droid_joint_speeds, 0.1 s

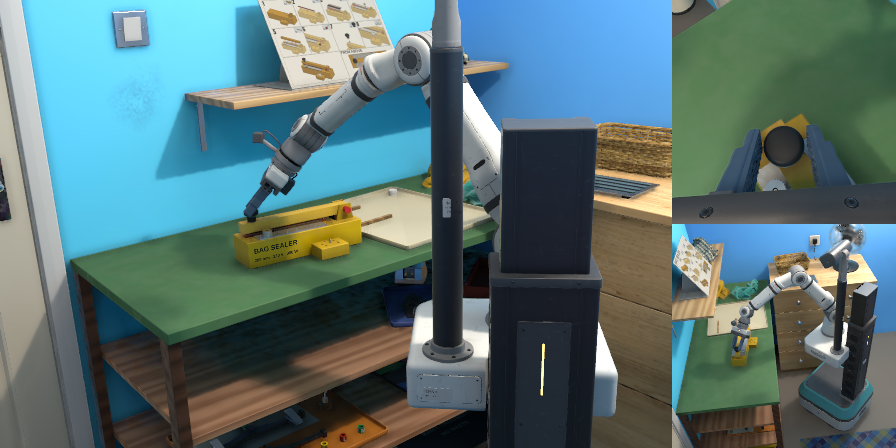R joints -57 31 93 52 35 99, 344 617 136, -11 65 -75, 99 17 -1, 37. Torso joints 387. Base. Camera -1305 112 624, 94 17 -30, 17 -98 -5

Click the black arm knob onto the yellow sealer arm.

[0.00, 0.00, 0.00, 0.00, 0.00, 0.00, 0.61, 0.000, 0.000, 0.000, 0.00]
